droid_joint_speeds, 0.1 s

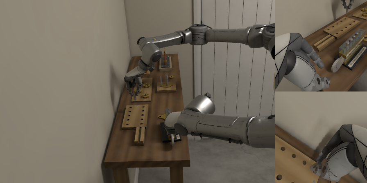R joints 74 49 -60 75 -120 66 -138, 775 -181 117, 1 0 -100, 100 2 1, 0, tips 17 38 134, 18 61 136, 7 47 71, -11 44 62. L joints 74 81 -83 110 -75 30 -159, 558 189 137, -16 -38 -91, -92 39 0, 12, tips 15 -31 134, 16 -71 136, 7 -47 80, -11 -44 71. Torso joints 705. Base. Camera 579 1118 810, 12 -88 -46, -99 -8 -10

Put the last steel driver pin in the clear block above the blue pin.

[0.20, 0.04, -0.10, 0.59, 0.04, 0.35, 0.50, 1.00, 0.000, 0.000, 0.000, 0.000, 0.000, 0.000, 0.000, 0.010, -0.015, 0.000, 0.000, 0.000, 0.04, 0.02, 0.03, 0.01, 0.05, 0.06, 0.00, 0.89, 0.000, 0.000, 0.000, 0.000, 0.000, 0.000, 0.000, 0.000, 0.000, 0.000, 0.000, 0.000, -0.033, 0.000, 0.000, 0.00]
